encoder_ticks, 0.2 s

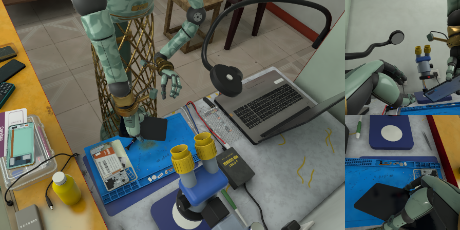R joints 98 8 7 82 20 -5 22, 418 -145 864, -22 56 -80, 65 -53 -55, 51, tips 13 -4 105, 12 82 106, 5 38 53. L joints 30 11 61 65 -70 90 -10, 352 -9 883, 72 -57 -40, -63 -29 -72, 32, tips 12 -17 105, 18 -62 105, 3 -62 105. Torso joints 807. Camera 798 -366 1534, -45 40 -80, 54 83 11
3159,2141,2123,2979,2272,1997,2293,51,13,-4,105,12,82,106,5,38,53,2384,2168,2741,2787,1249,3067,1936,32,12,-17,105,18,-62,105,3,-62,105,807

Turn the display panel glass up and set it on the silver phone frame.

3150,2207,2152,3055,2275,2151,2297,36,13,11,107,13,69,108,5,38,53,2361,2195,2728,2827,1223,3104,1919,39,13,-14,105,18,-65,105,3,-65,105,807
